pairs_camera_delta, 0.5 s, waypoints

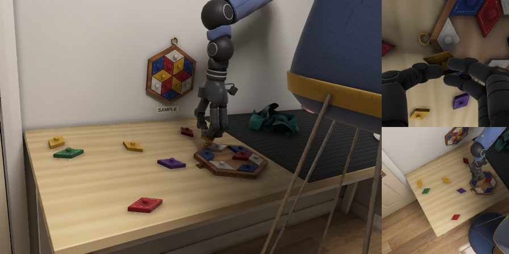R 50 23 993, -13 93 35, 45 37 -82, 2, tips 0 -15 158, 15 12 160, -15 8 159. Base. Camera 1216, 12 -93 -34

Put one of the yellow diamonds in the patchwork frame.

position x=+69 y=+26 z=+2 rotation rx=-1.3 ry=+8.3 rz=+2.6 grip=-2 thumb thumb_x=+0 thumb_y=+3 thumb_z=-2 index index_x=+0 index_y=-5 index_z=-2 middle middle_x=+0 middle_y=+0 middle_z=+0 | base forward=+0 left=+0 turn_left=+0.0
